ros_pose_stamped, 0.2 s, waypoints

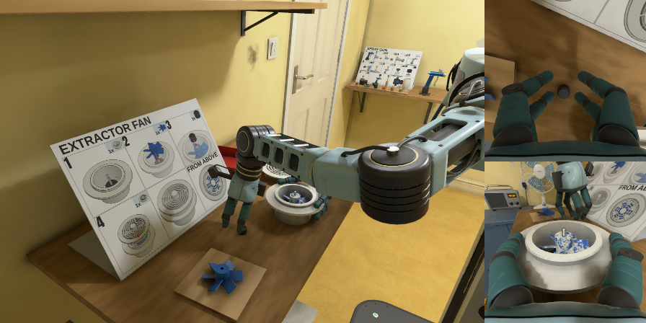R 404 224 43, 38 92 -11, 92 -39 1, 112, tips 20 -68 130, 19 70 129, -19 70 130, -19 -70 129. L 502 385 36, 19 5 -98, 31 -95 1, 34, tips 19 25 131, 19 -25 131, -19 -26 132, -19 23 130. Base. Camera 162 936 520, 45 -77 -45, -85 -52 2
right_pose: {position: {x: 0.4043, y: 0.2235, z: 0.0431}, orientation: {x: -0.618, y: -0.415, z: -0.557, w: 0.367}}
right_gripper: {position: 0.1117}
right_thumb: {thumb_x: 0.0200, thumb_y: -0.0683, thumb_z: 0.1297}
right_index: {index_x: 0.0186, index_y: 0.0705, index_z: 0.1288}
right_middle: {middle_x: -0.0186, middle_y: 0.0699, middle_z: 0.1297}
right_ring: {ring_x: -0.0186, ring_y: -0.0701, ring_z: 0.1293}
left_pose: {position: {x: 0.5024, y: 0.3846, z: 0.0357}, orientation: {x: -0.983, y: -0.154, z: -0.096, w: 0.011}}
left_gripper: {position: 0.0342}
left_thumb: {thumb_x: 0.0187, thumb_y: 0.0254, thumb_z: 0.1310}
left_index: {index_x: 0.0186, index_y: -0.0250, index_z: 0.1310}
left_middle: {middle_x: -0.0186, middle_y: -0.0257, middle_z: 0.1315}
left_ring: {ring_x: -0.0186, ring_y: 0.0230, ring_z: 0.1303}
base: {forward: 0.0000, left: 0.0000, turn_left: 0.000}

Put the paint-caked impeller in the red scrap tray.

right_pose: {position: {x: 0.4044, y: 0.2235, z: 0.0384}, orientation: {x: -0.621, y: -0.415, z: -0.555, w: 0.367}}
right_thumb: {thumb_x: 0.0185, thumb_y: -0.0677, thumb_z: 0.1299}
right_index: {index_x: 0.0186, index_y: 0.0705, index_z: 0.1287}
right_middle: {middle_x: -0.0186, middle_y: 0.0704, middle_z: 0.1295}
right_ring: {ring_x: -0.0186, ring_y: -0.0700, ring_z: 0.1294}
left_pose: {position: {x: 0.4939, y: 0.3676, z: 0.0758}, orientation: {x: -0.990, y: -0.066, z: -0.122, w: -0.022}}
left_gripper: {position: 0.0350}
left_thumb: {thumb_x: 0.0187, thumb_y: 0.0257, thumb_z: 0.1310}
left_index: {index_x: 0.0186, index_y: -0.0256, index_z: 0.1309}
left_middle: {middle_x: -0.0186, middle_y: -0.0264, middle_z: 0.1311}
left_ring: {ring_x: -0.0186, ring_y: 0.0248, ring_z: 0.1312}
base: {forward: 0.0000, left: 0.0001, turn_left: 0.000}
